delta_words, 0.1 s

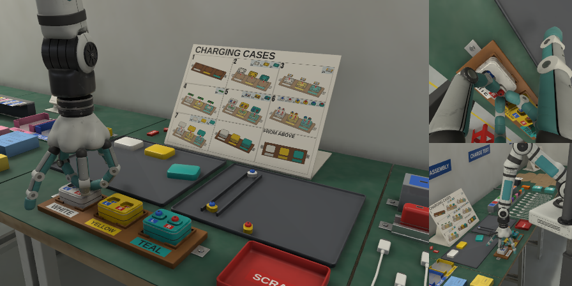R -239 329 629, 0 100 0, 84 0 -55, 16, tips 0 -16 133, 102 -33 139, 10 13 133, -10 12 133, -93 -30 143. Base. Camera 370, 1 35 94, 100 -2 0

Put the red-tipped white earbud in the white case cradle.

R down 1 close 15t500502499i500500500m498499498r501499499l500500500 B500500500
